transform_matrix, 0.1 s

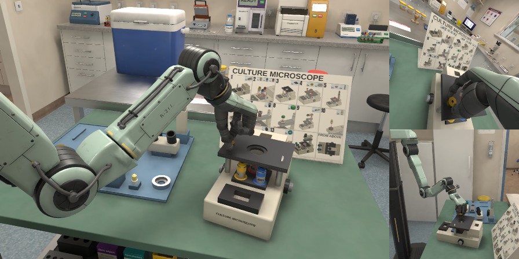R 479 -480 169, 1 -2 -100, 58 -81 2, 0, tips 6 42 148, 34 69 150, 8 53 84, -13 49 75. Camera -233 -367 561, 89 -2 -45, -1 -100 3
matrix: 0.812 0.584 0.009 0.479 0.584 -0.812 -0.016 -0.480 -0.002 0.018 -1.000 0.169; gripper: 0.000; thumb: 0.006 0.042 0.148; index: 0.034 0.069 0.150; middle: 0.008 0.053 0.084; ring: -0.013 0.049 0.075

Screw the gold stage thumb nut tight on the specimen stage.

matrix: 0.812 0.583 0.009 0.479 0.583 -0.812 -0.016 -0.480 -0.002 0.018 -1.000 0.169; thumb: 0.012 0.047 0.148; index: 0.031 0.064 0.148; ring: -0.014 0.049 0.075
